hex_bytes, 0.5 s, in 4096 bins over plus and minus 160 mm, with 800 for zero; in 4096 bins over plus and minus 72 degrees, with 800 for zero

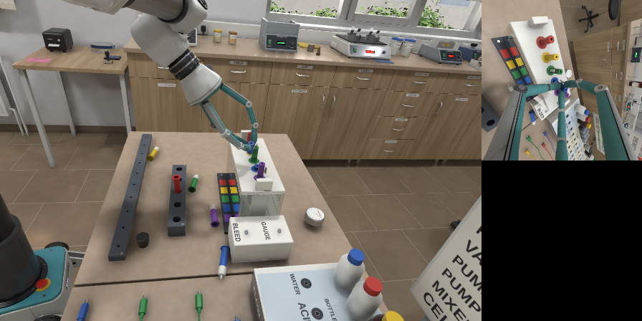R 49 326 561, 66 75 -2, 58 -53 -61, 10, tips 0 -9 199, 11 5 199, -11 6 199. Base. Camera 526, 6 55 83, 100 -10 0

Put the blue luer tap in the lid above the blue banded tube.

7D87CA9027C47C96E4FFF800800800800800800800800800800800800
